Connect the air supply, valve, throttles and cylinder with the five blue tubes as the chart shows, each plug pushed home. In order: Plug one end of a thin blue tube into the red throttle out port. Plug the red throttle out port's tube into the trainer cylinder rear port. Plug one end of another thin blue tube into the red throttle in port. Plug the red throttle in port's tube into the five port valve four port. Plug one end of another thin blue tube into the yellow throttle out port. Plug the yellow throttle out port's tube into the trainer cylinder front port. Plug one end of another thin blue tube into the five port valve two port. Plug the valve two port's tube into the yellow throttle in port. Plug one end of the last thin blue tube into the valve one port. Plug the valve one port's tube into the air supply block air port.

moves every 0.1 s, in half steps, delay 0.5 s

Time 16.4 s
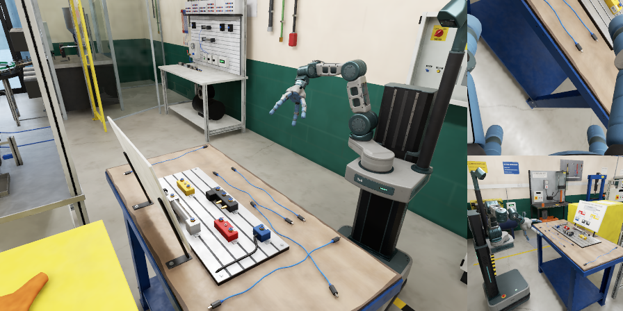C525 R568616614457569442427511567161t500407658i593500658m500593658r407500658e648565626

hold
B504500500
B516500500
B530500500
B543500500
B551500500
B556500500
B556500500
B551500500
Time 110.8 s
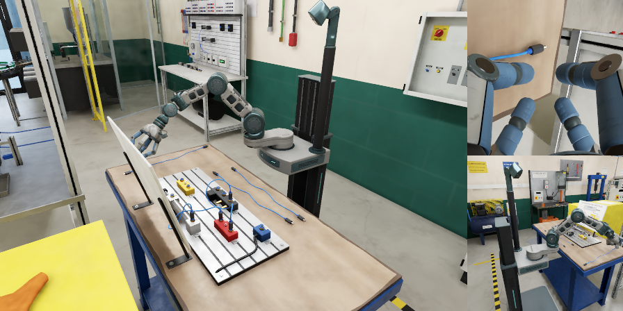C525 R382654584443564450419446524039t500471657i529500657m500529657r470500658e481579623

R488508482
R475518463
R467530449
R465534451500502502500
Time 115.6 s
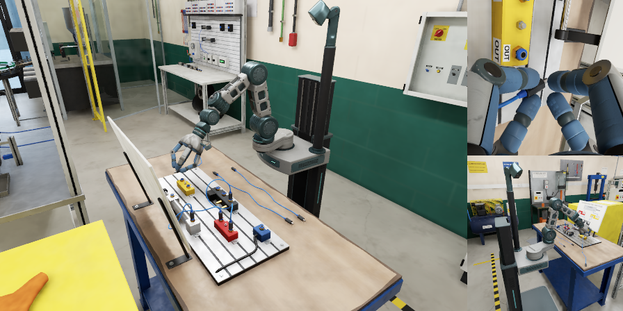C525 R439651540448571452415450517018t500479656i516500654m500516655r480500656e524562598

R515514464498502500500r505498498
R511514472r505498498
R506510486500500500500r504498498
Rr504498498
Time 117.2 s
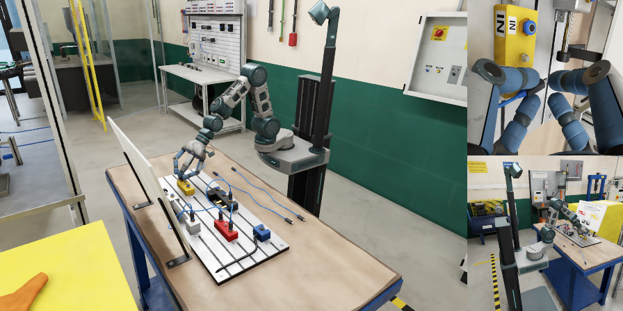C525 R442655532446568450417448520020t500479656i518500655m500518656r480500657e523563593

Rr502499499
R500508502500500500500t500499501i501500500r502499499
Rr503499499
Rr503499499
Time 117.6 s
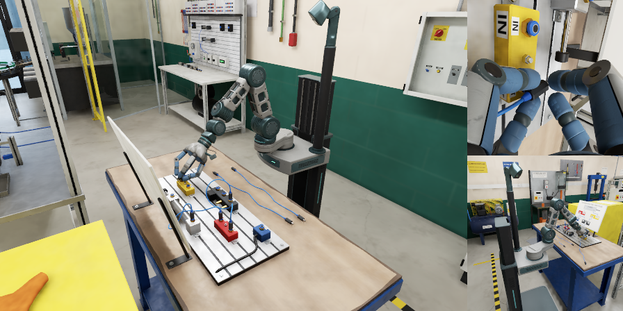C525 R443657532442562446420445523018t500481656i518500655m500518656r479500657e521564593

R500500502504498500500t500504498i491500496m500492496r513499494
R500482502510490506500t500517491i473500484m500474484r531499482
R498466502516482512500t500528481i459500467m500460467r545499464
R500462502524476519500t500528480i467500472m500467472r541499467e528492511
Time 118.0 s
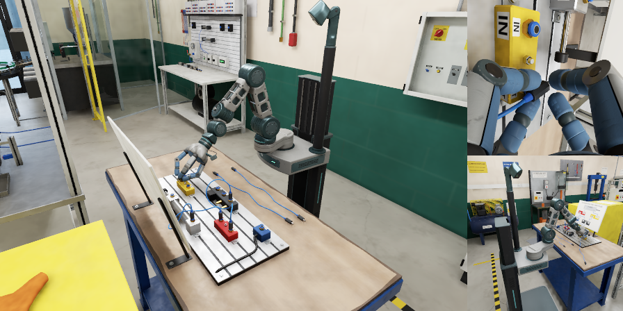C525 R443657532442561446420444523018t500481656i519500656m500518656r479500657e521564593

R500468502529472525500t500526483i471500476m500472477r537499471
R502474500535466529500t500528480i467500471m500469472r541499465
R500476502539464529500t500531477i464500466m500465467r544499460
R500478502541464529500r544499460
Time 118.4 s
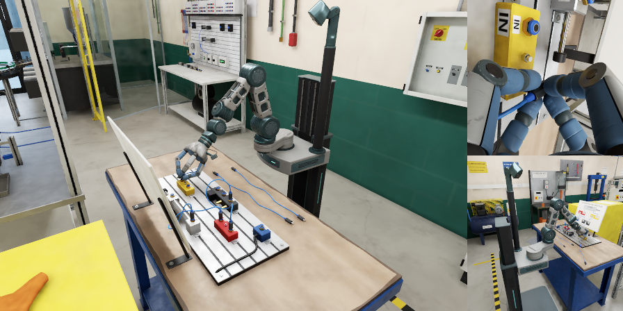C525 R443654533443562446422439514008t500482655i510500652m500508651r484500655e523563595

R502482500541464529500r544499460
R502486500541464529500r544499460
R502486500539462527500
R504486500541462527500
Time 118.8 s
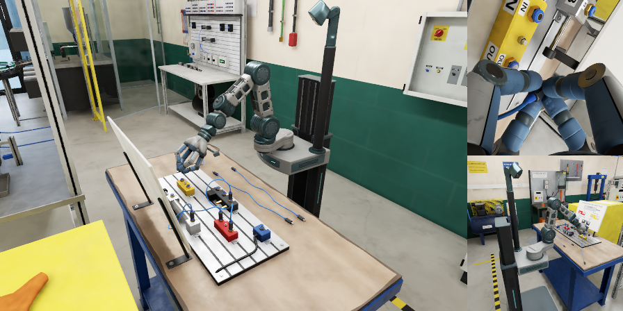C525 R443648533443564448436426479007t500482655i510500652m500508651r484500655e528561597

R502490500541462527500
R504492498541462525500
R504494498541462523500
R504494498541460523500
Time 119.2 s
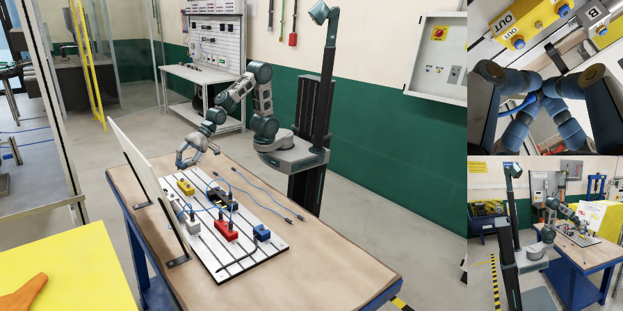C525 R443644533443567452467428438007t500482655i510500651m500508651r484500655e530561598

R504496498541460523500
R504496496541460523500
R504498496541458521500
R504500496541458521500
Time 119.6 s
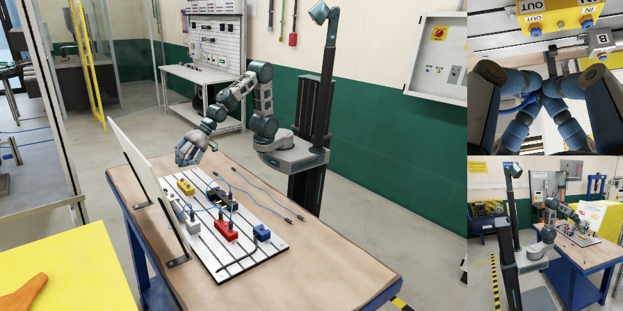C525 R444642533443570457501448414007t500482655i510500651m500508651r484500655e531561599

R504500496542458519500
R504502494544458519500
R504504494544458517500
R504506494542458515500
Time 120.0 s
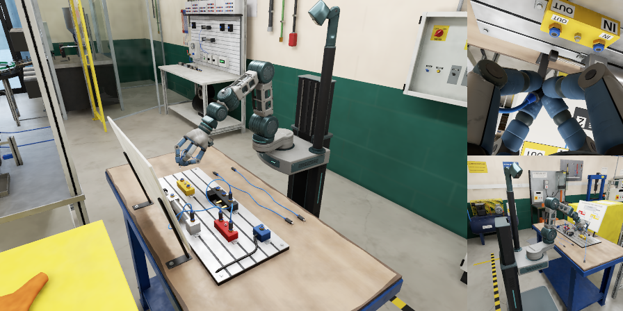C525 R445642533444573461531475408007t500482655i510500651m500508651r484500655e531561599

R504508494542458513500
R502510494540462513500
R502516494534466509500
R502520494530474503500
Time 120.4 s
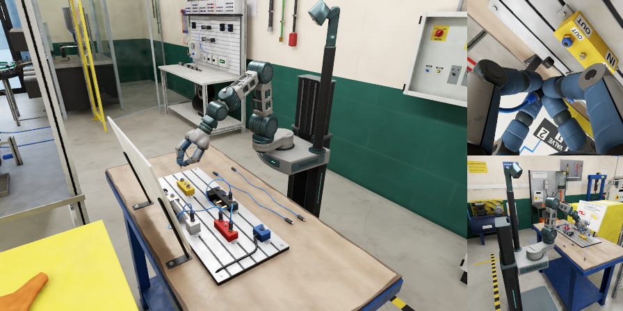C525 R446642532444576467560509420007t500482655i510500651m500508651r484500655e530561597

R498518496522484501500
R500510498512492500500t500528481i467500471m500468472r541500465
R500502500t500524486i473500479m500474480r536500473
Rt500522487i475500481m500476482r534500475
